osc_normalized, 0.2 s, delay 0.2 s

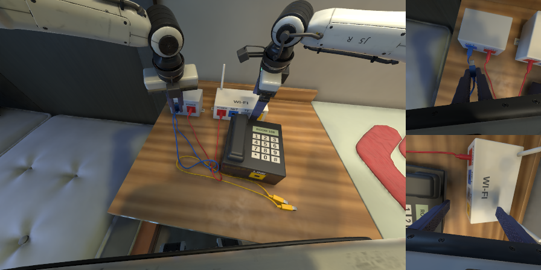R 554 -229 100, 26 -8 -96, 91 -31 27, 115. L 544 57 105, 34 5 -94, 15 -99 0, 14. Base. Head -4 50. Camera 149 -6 423, 64 -4 -77, -7 -100 0

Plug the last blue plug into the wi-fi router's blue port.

[-0.041, 0.008, 0.142, 0.000, 0.000, 0.000, -0.88, 0.000, 0.000, 0.000, 0.000, 0.000, 0.000, 1.00, 0.000, 0.000, 0.000, 0.000, 0.000]
